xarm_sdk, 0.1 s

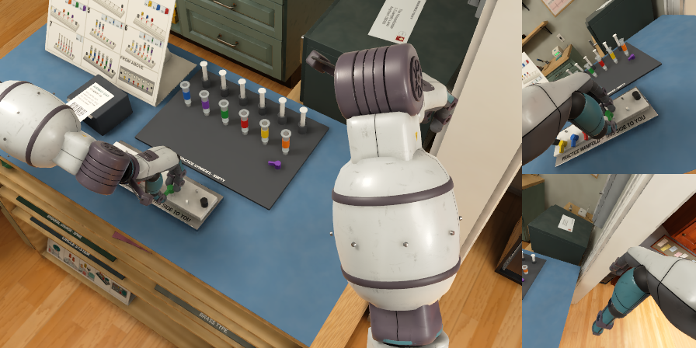R 792 -155 492, 0 0 -100, 100 0 0, 119, tips 21 -14 152, 30 130 154, 6 130 155. L 586 277 66, 3 1 -100, -96 -29 -3, 21, tips 21 -36 153, 33 -77 155, 9 -79 154. Base. Camera 285 -440 1189, 36 44 -82, 76 -65 -2
right.set_servo_cartesian([792.0, -154.7, 492.0, 179.8, 0.1, 90.0])
right.set_gripper_position(850)
right.move_thumb(21.3, -13.6, 151.9)
right.move_index(30.0, 129.6, 153.6)
right.move_middle(5.7, 130.3, 154.5)
left.set_servo_cartesian([585.5, 277.0, 65.9, -178.1, -0.1, -72.9])
left.set_gripper_position(151)
left.move_thumb(21.5, -36.3, 153.3)
left.move_index(33.5, -76.6, 154.9)
left.move_middle(8.7, -79.2, 154.1)
base.move(0.0, 0.0, 0.0)

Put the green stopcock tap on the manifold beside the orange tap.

right.set_servo_cartesian([791.9, -154.9, 492.0, 179.8, 0.1, 90.0])
right.move_thumb(21.2, -13.5, 151.9)
right.move_middle(5.7, 130.2, 154.5)
left.set_servo_cartesian([585.5, 276.9, 64.9, -178.1, -0.1, -73.4])
left.set_gripper_position(47)
left.move_thumb(22.4, -45.9, 150.9)
left.move_index(32.5, -71.8, 153.2)
left.move_middle(8.7, -75.3, 152.6)
base.move(-0.1, 0.0, 0.0)
